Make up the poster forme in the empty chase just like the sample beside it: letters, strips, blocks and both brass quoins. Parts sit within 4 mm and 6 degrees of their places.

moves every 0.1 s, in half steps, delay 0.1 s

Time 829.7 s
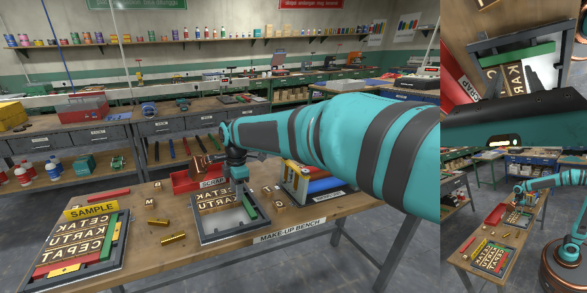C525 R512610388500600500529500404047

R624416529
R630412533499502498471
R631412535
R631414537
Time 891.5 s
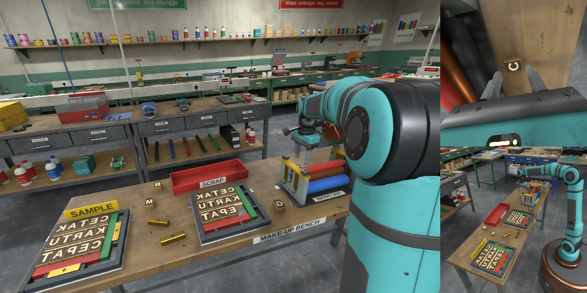C525 R583612436500600500466500594052

hold
hold
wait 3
R497496499
hold
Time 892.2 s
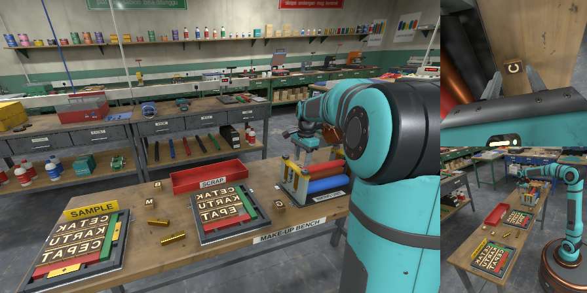C525 R583613436500600500466500594052

hold
hold
R500514496
R501528497500502500500
R501532497
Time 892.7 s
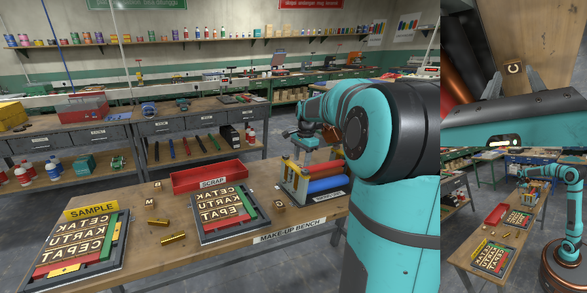C525 R583615436500600501466499594052

R501522497
R500510496
hold
hold
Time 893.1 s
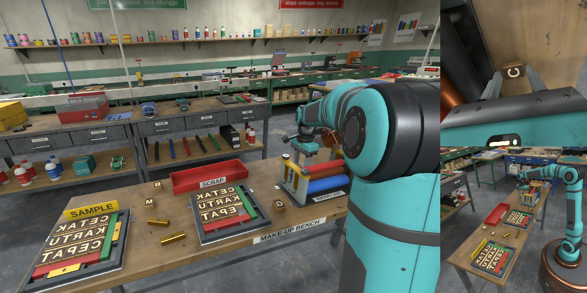C525 R583619436500600500466500594052

R499498498500500500483
hold
hold
hold
